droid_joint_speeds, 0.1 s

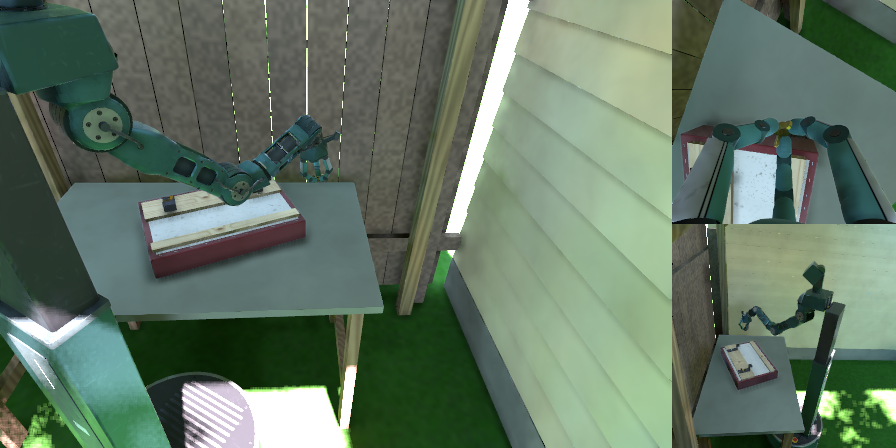R joints 18 41 73 32 -73 130, 675 -130 176, 24 -5 -97, -84 -52 -19, 13, tips 0 -16 152, 12 7 151, -12 7 151. Torso joints 689. Base. Camera -319 -678 819, 73 35 -59, 46 -89 5

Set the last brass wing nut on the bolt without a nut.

[-0.32, -0.26, 0.53, 0.22, -0.38, -0.48, 1.00, 0.000, 0.000, 0.000, 0.000, 0.000, 0.000, 0.000, 0.000, 0.000, 0.000, 0.000, 0.000, 0.00]
